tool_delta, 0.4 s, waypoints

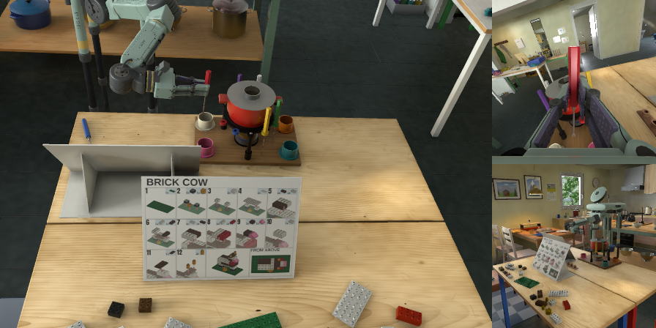R -57 853 1168, 98 13 15, 11 24 -96, 15. Base. Camera 1139, 7 71 70, 100 -9 0

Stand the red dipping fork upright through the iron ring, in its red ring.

R525495543501506480485 B500500500
